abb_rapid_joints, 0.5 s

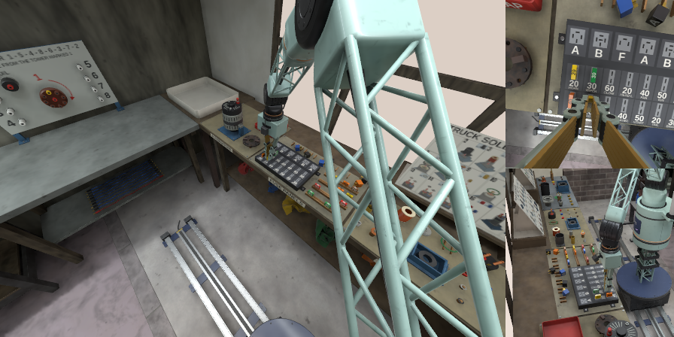R joints -52 50 85 0 45 52, 583 697 51, 0 0 -100, -1 -100 0, 7. Torso joints 155. Base. Camera 35 266 711, 47 48 -74, 71 -70 0
MoveAbsJ [-51.6,50.2,85.2,0.0,44.8,52.1], vmax, fine, tool0;
g_MoveTo 7.1;
Set_torso [154.8];
Set_base [0.0,0.0,0.0];

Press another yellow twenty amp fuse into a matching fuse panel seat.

MoveAbsJ [-51.5,51.2,85.5,0.2,43.4,51.8], vmax, fine, tool0;
g_MoveTo 0.4;
Set_base [0.0,-0.2,0.0];
